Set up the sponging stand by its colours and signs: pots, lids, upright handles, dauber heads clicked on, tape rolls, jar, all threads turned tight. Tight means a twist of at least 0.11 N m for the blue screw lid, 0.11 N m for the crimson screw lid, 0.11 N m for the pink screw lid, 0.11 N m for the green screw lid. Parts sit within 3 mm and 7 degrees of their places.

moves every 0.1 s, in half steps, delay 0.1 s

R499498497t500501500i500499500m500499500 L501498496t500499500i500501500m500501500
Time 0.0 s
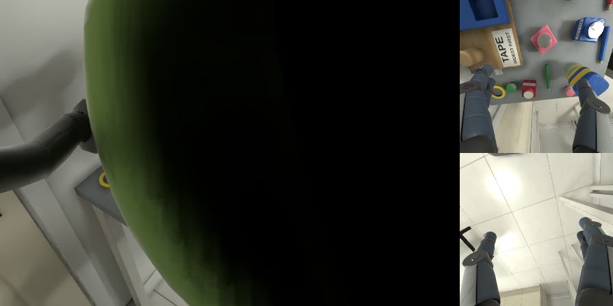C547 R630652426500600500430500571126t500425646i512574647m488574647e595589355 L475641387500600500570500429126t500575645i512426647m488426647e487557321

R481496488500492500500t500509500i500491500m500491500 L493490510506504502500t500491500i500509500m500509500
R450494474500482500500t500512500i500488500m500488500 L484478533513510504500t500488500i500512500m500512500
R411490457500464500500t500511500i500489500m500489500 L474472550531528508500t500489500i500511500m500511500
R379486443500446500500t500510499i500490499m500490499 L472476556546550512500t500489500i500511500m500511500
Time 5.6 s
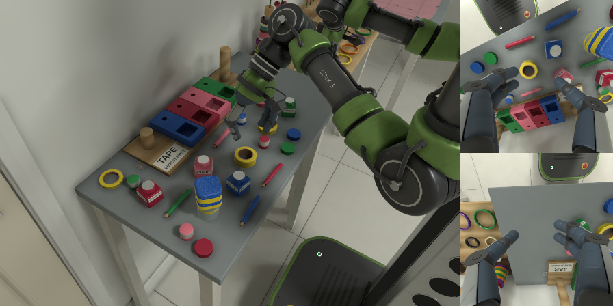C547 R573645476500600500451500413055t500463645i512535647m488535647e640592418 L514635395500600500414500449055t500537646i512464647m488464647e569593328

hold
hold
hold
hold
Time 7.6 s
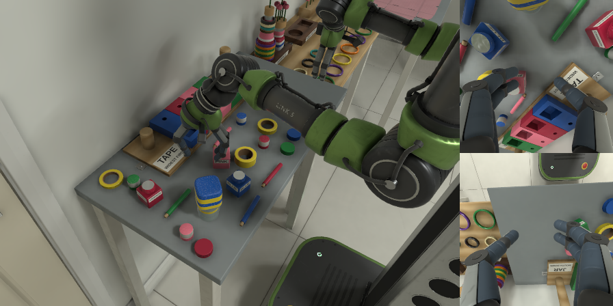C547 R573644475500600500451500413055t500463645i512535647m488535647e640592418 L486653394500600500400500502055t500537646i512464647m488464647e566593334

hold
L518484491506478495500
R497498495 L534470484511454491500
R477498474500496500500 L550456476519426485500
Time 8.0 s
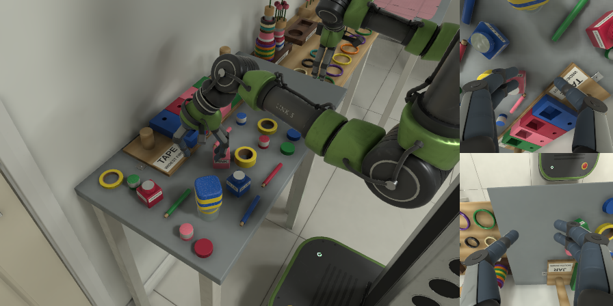C547 R573644475500600500451500413055t500463645i512535647m488535647e640592418 L488651393502600503400502492055t500537646i512464647m488464647e567593333

R451500449500492500500 L556452469525406481500
R418500420500486500500 L558456468528392477500
R394500398500482500500 L559462466531386476500
R380500383500476500500 L558472468531382476500
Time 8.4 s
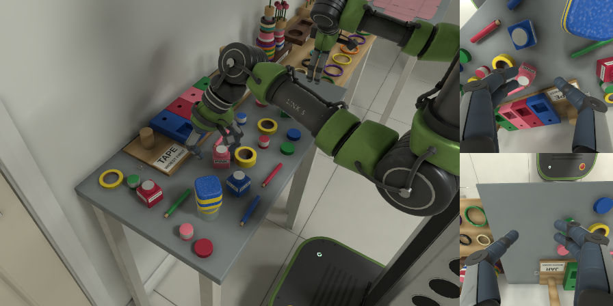C547 R564644467500600500456500410055t500463645i512535647m488535647e636592423 L497645389506598519416515448055t500537646i512464647m488464647e571593329

R375498377499474502500 L559480466529382474500
R374498373497470501500 L561488467529382474500
R372498372497468501500 L561492467531384474500
R372500372498466499500 L563498467531384474500
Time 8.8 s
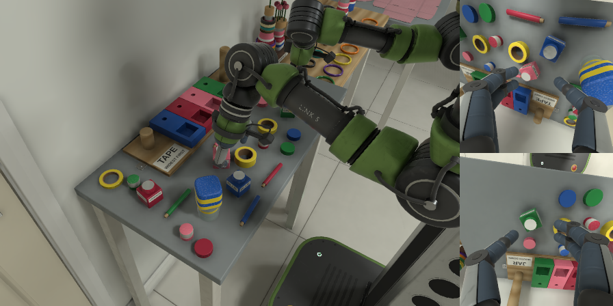C547 R541645445500600501472501404055t500463645i512535647m488535647e622593426 L507641384499591541477539411055t500537646i512464647m488464647e579592323

R372502374498466499500 L564502470531384474500
R374510374497468501500 L566506468529382474500
R374518374497470501500 L568510469529382474500
R377528378499472502500 L572514466531384476500
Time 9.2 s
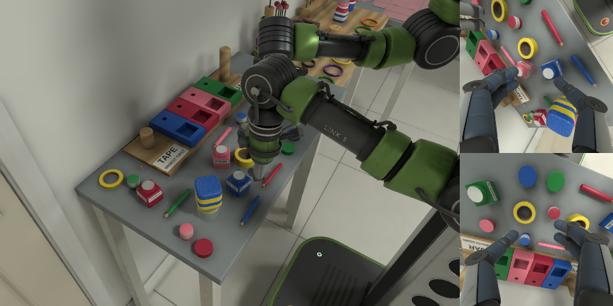C547 R520646424501600501490501401055t500463645i512535647m488535647e603590422 L517642379480585549540553425055t500537646i512464647m488464647e592588315

R382534383499474502500 L575520467531388476500
R398534399499480502500 L573520468526402479500
R417528417497486501500 L563520472521422481500
R449518448497492501500 L544514480514450490500
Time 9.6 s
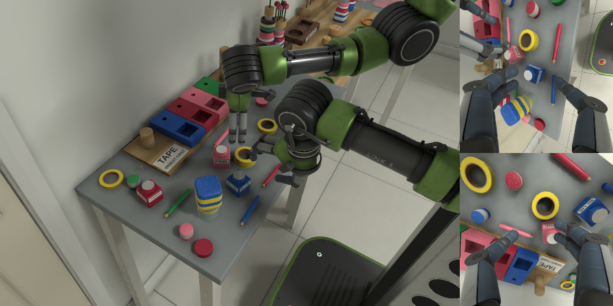C547 R504651408501600501501501400055t500463645i512535647m488535647e583582413 L527645375464581546576554464055t500537646i512464647m488464647e606580306

R475508473
L511502497503490499500
R500500500
hold
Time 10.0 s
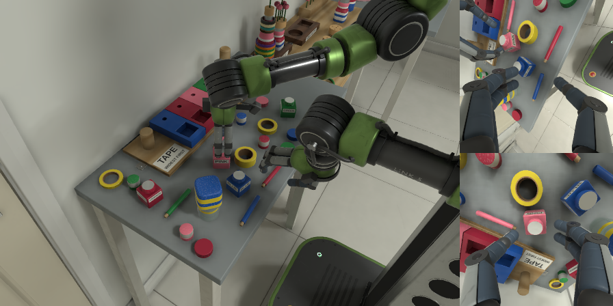C547 R498653403500600500504500400055t500463645i512535647m488535647e579579411 L531646373459580543582553480055t500537646i512464647m488464647e608578303

hold
hold
hold
R503500503 L501498503
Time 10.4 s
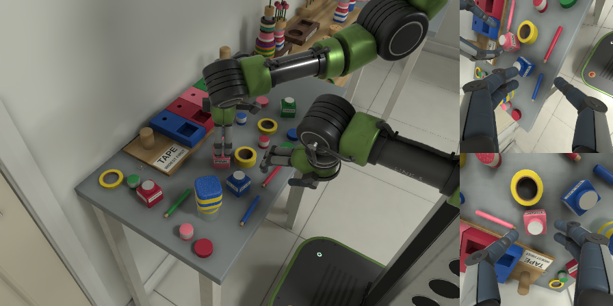C547 R498653403500600500504500400055t500463645i512535647m488535647e580579411 L531646373459580543583553480055t500537646i512464647m488464647e608578303

hold
L503498503
hold
hold
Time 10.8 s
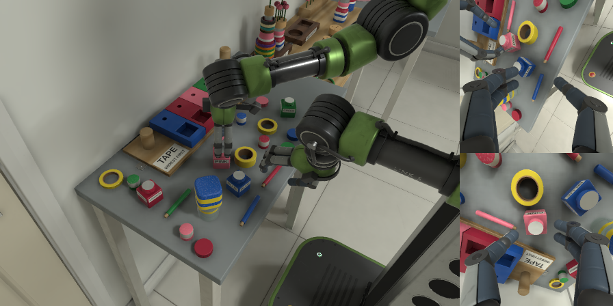C547 R498653404500600500504500400055t500463645i512535647m488535647e580579411 L531646373459580543582553479055t500537646i512464647m488464647e608578303

hold
R500520500500502500500
R497540501 L502500501
R499546502
R499538502499502502500
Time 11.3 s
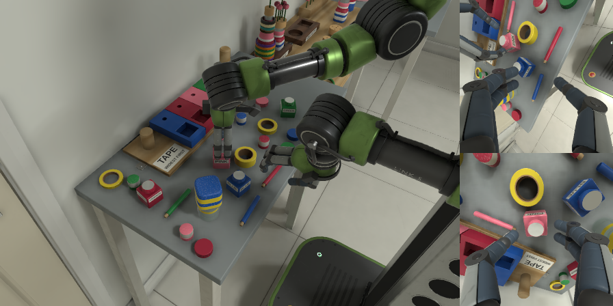C547 R498657404501600500503500400055t500463645i512535647m488535647e577578411 L531646373459580543582553479055t500537646i512464647m488464647e608578303

R502532501
R502526501
R502516501
hold
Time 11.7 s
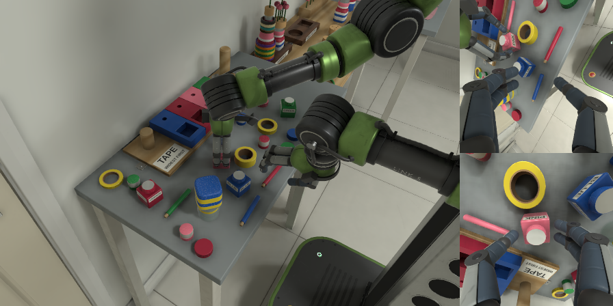C547 R498663404500600500502500400055t500463645i512535647m488535647e575577410 L531646373459580543582553479055t500537646i512464647m488464647e608578303

hold
hold
Rt500504501i500495500m500495500
Rt500505501
Rt500505500i500495500m500495500
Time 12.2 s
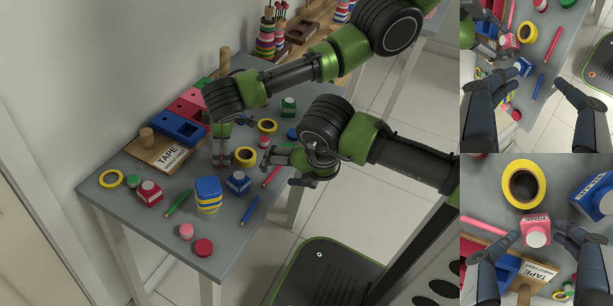C547 R498663404500600500502500400050t500466646i512533647m488533647e575577410 L531646373459580543582553479055t500537646i512464647m488464647e608578303

Rt500506500i500494500m500494500
Rt500506500i500494500m500494500
Rt500506500i500494500m500494500
Rt500503499i500498499m500498499
Rt500508497i500494498m500494498
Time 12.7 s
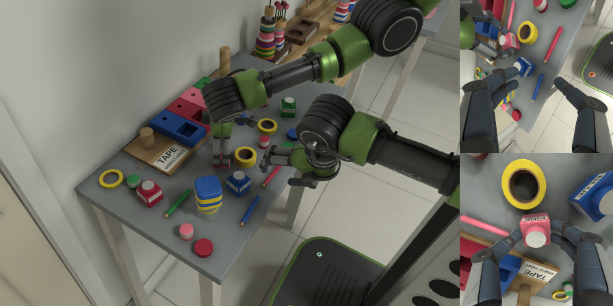C547 R498663404500600500502500400041t500470646i512528647m488528647e575577410 L531646373459580543582553479055t500537646i512464647m488464647e608578303

Rt500513496i500490497m500490497
Rt500514496i500489497m500489497
R501494503m500489497
R501476511500502500500
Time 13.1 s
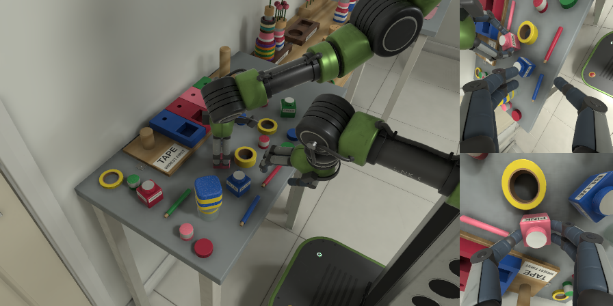C547 R498663404500600500502500400039t500472645i512528647m488528647e575577410 L531646373459580543582553479055t500537646i512464647m488464647e608578303

R499452529500508500500
R495438570500520500500
R491434610500536500500
R487448643500550500500
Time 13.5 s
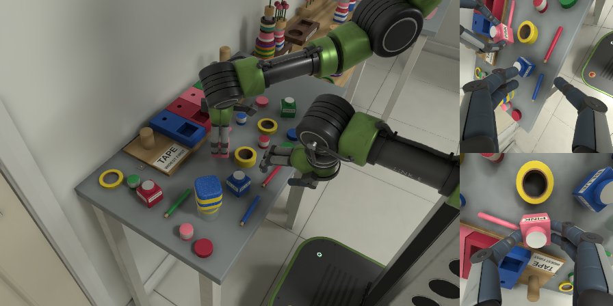C547 R497655413500600500493500400039t500472645i512528647m488528647e577578415 L531646373459580543582553479055t500537646i512464647m488464647e608578303

R485466661500558500500
R483482667500562500500
R484492665500558500500
R487494643502548501500
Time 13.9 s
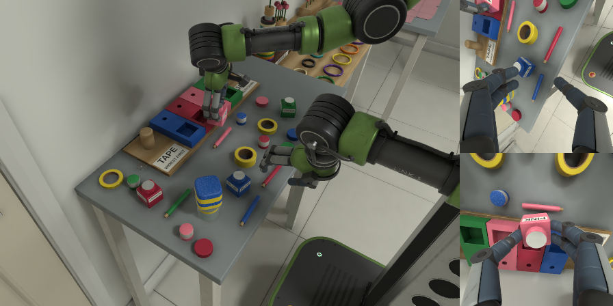C547 R493651443500600499457499410039t500472645i512528647m488528647e571575425 L531646373459581543582553479055t500537646i512464647m488464647e608578303

R491496615502534501500
R496496572
hold
hold
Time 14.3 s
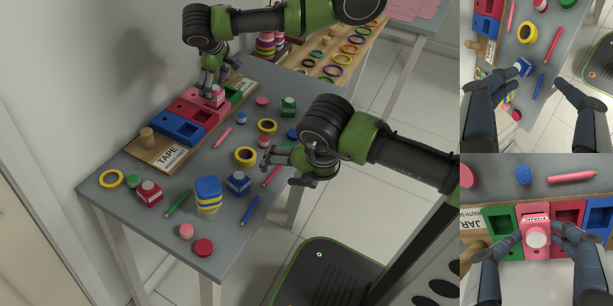C547 R492651454500600500448500415039t500472645i512528647m488528647e566571432 L531646373459581543582553479055t500537646i512464647m488464647e608578303

hold
hold
R502508501
R502518501497500501500
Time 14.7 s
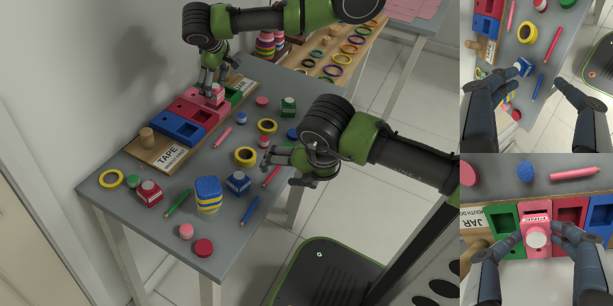C547 R492652455500600500447500415039t500472645i512528647m488528647e565571432 L531646373459580543582553479055t500537646i512464647m488464647e608578303

R502524501
R503524499
R503524499
R503524499
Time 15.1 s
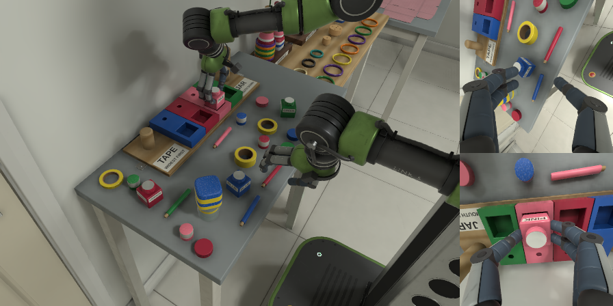C547 R492655455499600499447499415039t500472645i512528647m488528647e564569432 L531646373459580543582553479055t500537646i512464647m488464647e608578303

R504524499
R502522501
R502514501
R502506501
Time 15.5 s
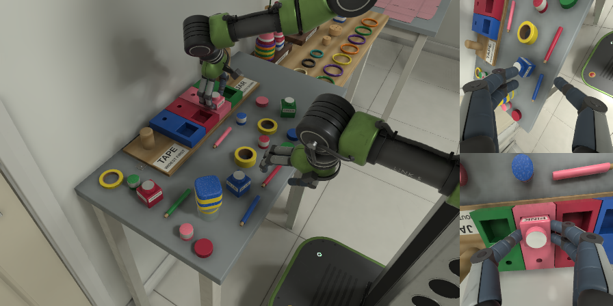C547 R492659455499600499447499415039t500472645i512528647m488528647e561567432 L531646373459580543582553479055t500537646i512464647m488464647e608578303

hold
hold
Rt500510498i500492498m500492498 L487504508497484491500
Rt500503499i500497499m500497499 L470508516494464479500
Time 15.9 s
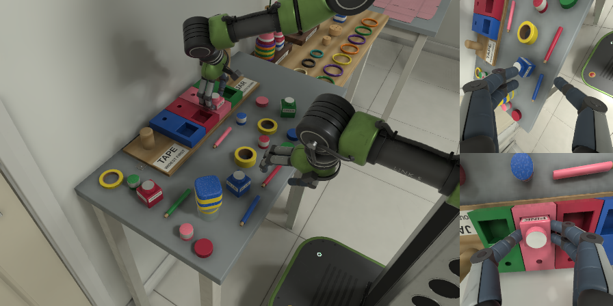C547 R492660455499600499447499415039t500472645i512528647m488528647e561567432 L530647373459581542583552481055t500537646i512464647m488464647e608578303

Rt500499500i500501500m500501500 L452512525492440464500
R502496501t500498500i500502500m500502500 L445512529489422455500
R504476501t500497500i500503500m500503500 L443514528487412448500
R512456502500498500500t500496500i500504500m500504500 L443514528486408443500
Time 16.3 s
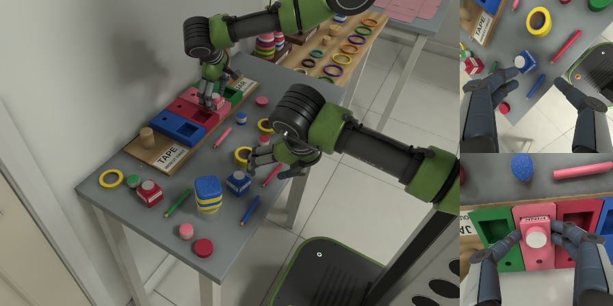C547 R492659455499600499447499415044t500469645i512530647m488530647e562568432 L522649377466591523594531514055t500537646i512464647m488464647e595586313

R544454501500484500500t500494500i500506500m500506500 L446512525486410445500
R579466502500468500500 L449512524486416450500
R614480504500448500500 L451510522488426457500
R639488506503430499500 L454510521490436463500
